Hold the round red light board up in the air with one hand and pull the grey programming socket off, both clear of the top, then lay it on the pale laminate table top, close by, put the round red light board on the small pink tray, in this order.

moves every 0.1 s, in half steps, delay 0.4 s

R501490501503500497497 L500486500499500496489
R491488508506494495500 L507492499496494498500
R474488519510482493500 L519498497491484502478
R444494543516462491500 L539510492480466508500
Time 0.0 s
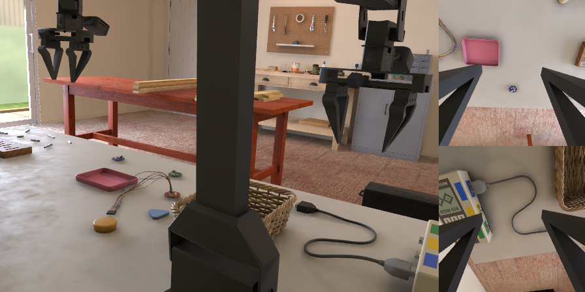C513 R553531389500600499421500562066 L411522472499600500422499562066

R412498570522440488495 L560524486468448513484
R387514592525422488500 L580532481457434512500
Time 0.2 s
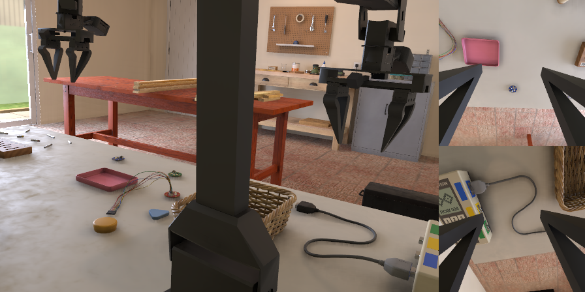C513 R553531389500600500421500562063 L411522472499600500421499562057

R369532609524410491497 L595536476449424509486
R360536617527404494500 L602540475445420505500
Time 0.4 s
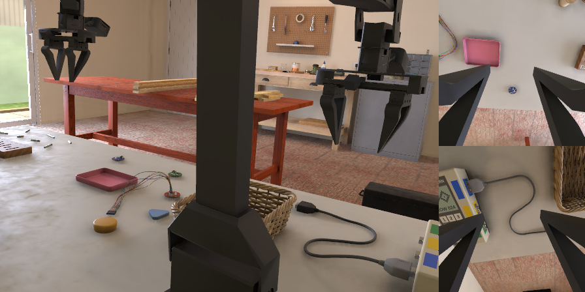C513 R551532391501600501417500556063 L413523471497600496417500556044

R358532624530404497500 L604544475443418500488
R357534625528404501500 L604544475441416494500
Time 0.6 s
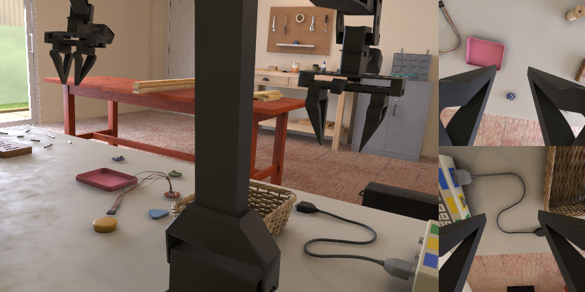C513 R545533396502600505410500544058 L417525470495599488411501546032

R354534622529404506495 L606542477443416487500
R356536621529406508500 L604540478443416482500
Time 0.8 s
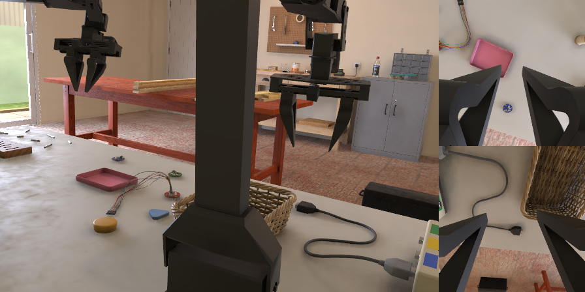C513 R535536404503599512402500520055 L424528468495596474403502525021

R359540615526410511497 L602538478447420478500
R366548609523416514500 L589530481457430477500
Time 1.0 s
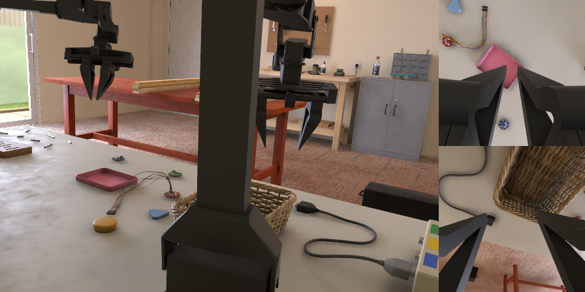C513 R525539414499598519400500493055 L432533466502591459400504502011

R374556602521422514500 L567522485468446480500
R382562594518428516500 L544514489479464486500
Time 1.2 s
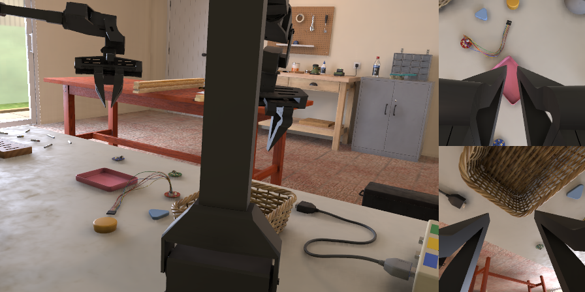C513 R513543423491597524406500466050 L440536464516584448402506479011

R390568584515434516500
R408570571511448515500
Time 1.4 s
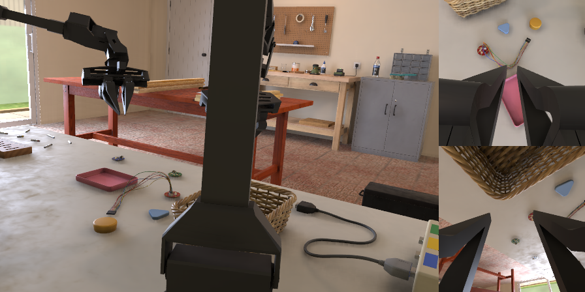C513 R500548433479594527421500439047 L449540462537572441412507454011

R428570558509464510500 L504496496497496497500
R451562539
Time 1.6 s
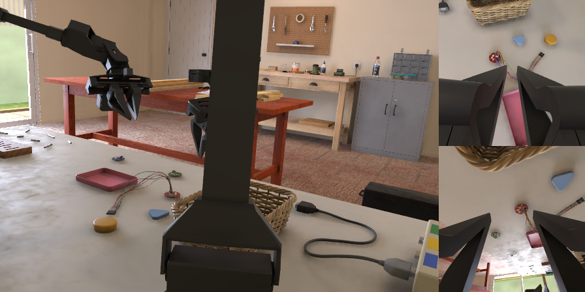C513 R493552438473593526432500427047 L453542461545568442417507444011

R471550521503492503500
R483532511
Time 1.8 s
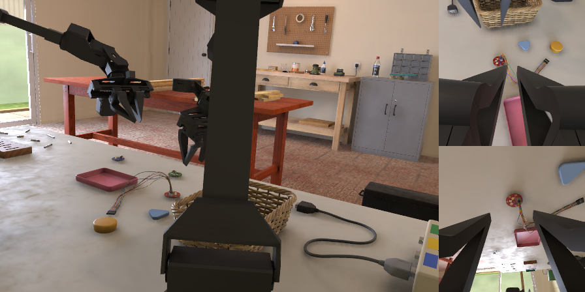C513 R483560445463590522450500414047 L455543461549565442420507440011

hold
R493500507
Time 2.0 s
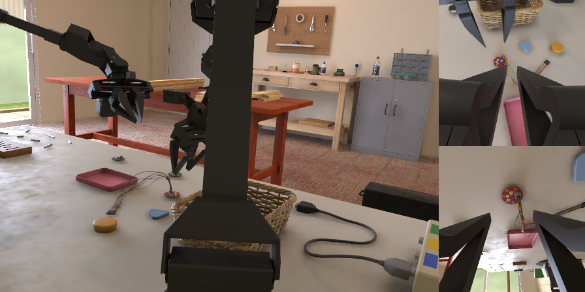C513 R480565448460589520455500411047 L455543461550565442421507440011

hold
hold
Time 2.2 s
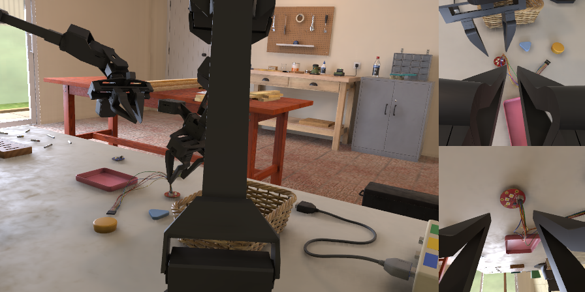C513 R478570449459589519457499410047 L455543461550565443421507439011

R496498504504498502500
R494506503506496500500
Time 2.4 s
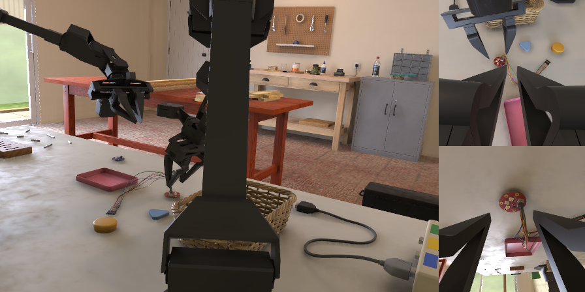C513 R477571449459589519457499410047 L455543461550565443421507439011

R492518500508496500500
R489528499511496501500
R489530499511496501500
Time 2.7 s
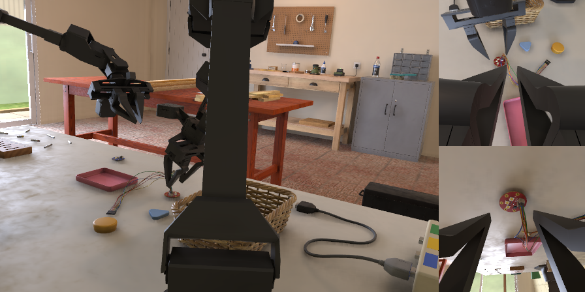C513 R477571449459589519457499410047 L455543461550565443421507439011

R491524502
R494514503
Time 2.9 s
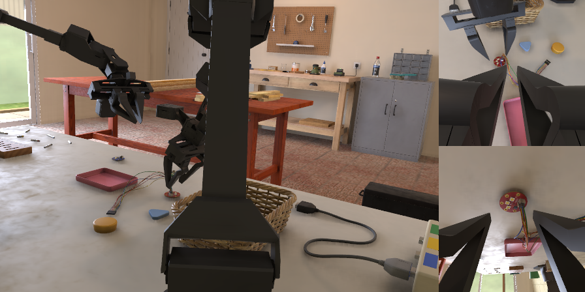C513 R477572449459589520458501409047 L455543461550565443421507439011

hold
R496500501
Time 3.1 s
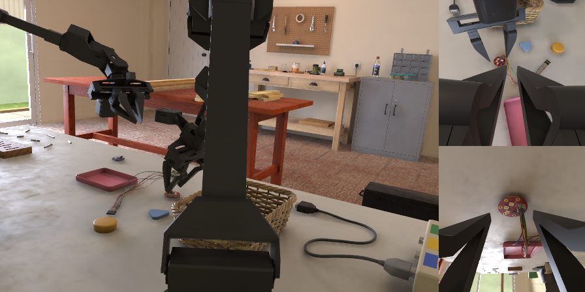C513 R477574449458588522459503409047 L455543461550565443421507439011

hold
R496500501501500501460
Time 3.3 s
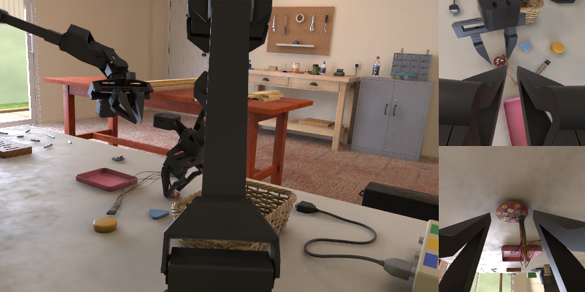C513 R476577449458588523460505409047 L455543461550565443421507439011

R496500501503498500460
R496500501503498500460
R497500503503498500462
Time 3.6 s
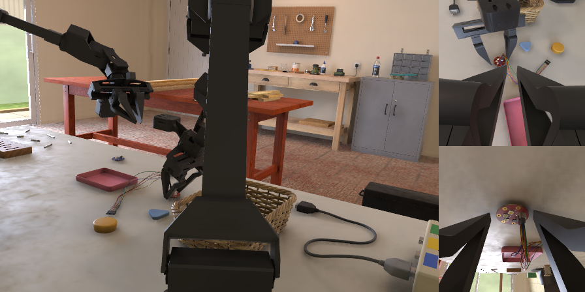C513 R476577449458588523460505409047 L455543461550565443421507439011

hold
R498480507504500499500
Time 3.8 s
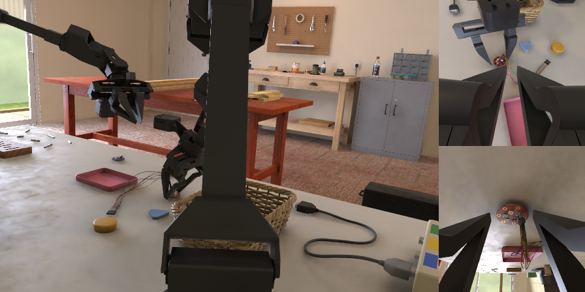C513 R476577449458588523460505409042 L455543461550565442421507439011

R498450513509500498500
R497424514
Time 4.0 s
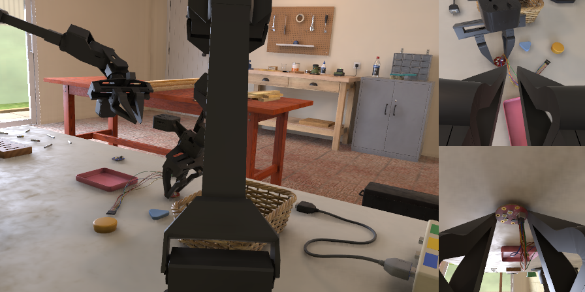C513 R476577449457587523460505408033 L455543461550565442421507439011

R492400515511500498500
R482378516517498504500
R469372517525498510500
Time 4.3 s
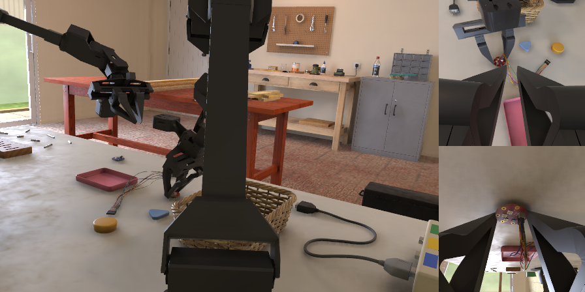C513 R476577449457587523460505408033 L455543461550565442421507439011

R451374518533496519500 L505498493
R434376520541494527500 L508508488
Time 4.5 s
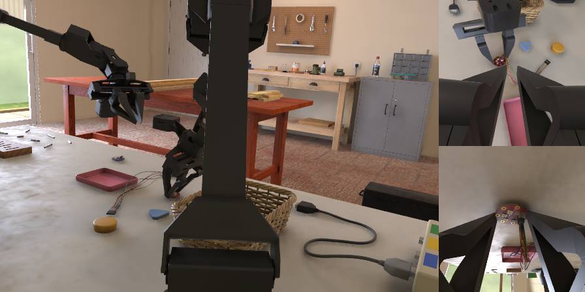C513 R476577449458588522460504409033 L455543461550565442421507439011

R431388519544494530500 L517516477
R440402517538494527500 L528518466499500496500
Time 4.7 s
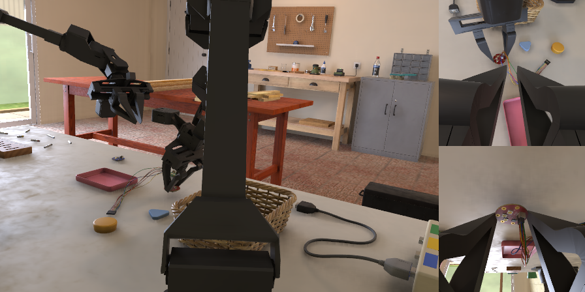C513 R475571449458588523460505409034 L455543461550565442421507439011

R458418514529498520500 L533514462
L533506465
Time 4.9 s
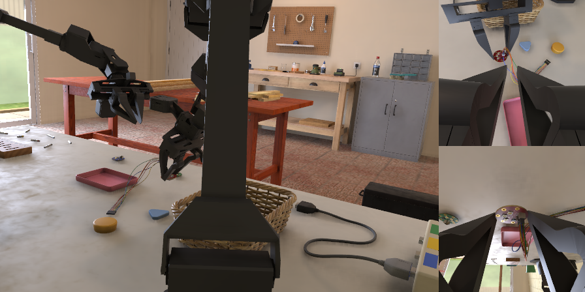C513 R473566450455585527460508409035 L455543461550565443421507439011

L527496476
L519490485499498496500
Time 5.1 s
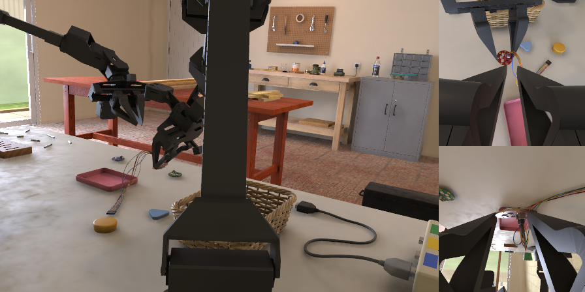C513 R467560451448579533462514409034 L456545460550565443421507439011

R496452504513500502500
hold
